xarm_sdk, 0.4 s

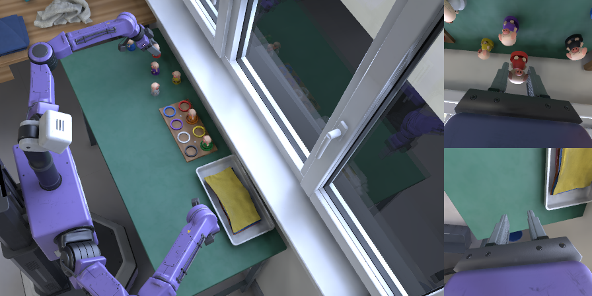R 469 -289 872, 14 2 -99, 99 10 14, 40. L 578 574 863, 56 -3 -83, 6 100 0, 39. Base. Camera 167 -734 2410, 28 42 -86, 92 -38 11
right.set_servo_cartesian([468.8, -288.8, 872.4, 172.0, -0.3, 95.7])
right.set_gripper_position(361)
left.set_servo_cartesian([577.8, 574.5, 862.7, 179.9, 34.2, 176.8])
left.set_gripper_position(349)
base.move(0.0, 0.0, 0.0)

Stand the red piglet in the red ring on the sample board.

right.set_servo_cartesian([469.1, -288.7, 872.3, 172.0, -0.3, 95.7])
left.set_servo_cartesian([568.6, 479.9, 864.3, 180.3, 33.7, 182.3])
left.set_gripper_position(315)
